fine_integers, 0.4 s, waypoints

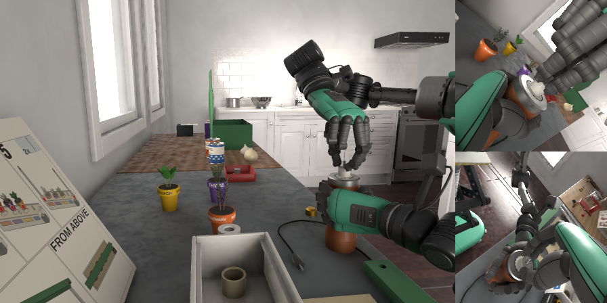R 437 -106 170, -1 4 -100, -37 93 4, 19, tips 15 29 124, 23 62 125, 6 64 125, -10 43 56, -22 42 51. L 430 -147 107, -17 -98 -3, -98 18 0, 9, tips 16 -33 122, 21 -62 124, 4 -53 123, -12 -59 122, -27 -63 108. Base. Camera 683 412 299, -6 -98 -20, -100 6 -1
43689,-10601,17015,5967,-30836,-626,1929,1535,2893,12425,2344,6234,12502,571,6410,12544,-969,4330,5556,-2188,4164,5080,43028,-14679,10653,10993,-13133,10658,948,1562,-3333,12244,2119,-6218,12419,417,-5344,12250,-1240,-5878,12184,-2717,-6322,10842,0,0,0

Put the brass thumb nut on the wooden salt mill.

43717,-16877,18633,2305,-31382,-661,4057,1535,1893,12425,2344,7434,12502,571,7510,12544,-957,4061,6048,-2093,3942,5598,43030,-14683,10641,10983,-13126,10652,0,1534,-4879,11819,2154,-5613,12260,416,-5336,12252,-1239,-5932,12180,-2688,-6061,10816,-4,18,-1
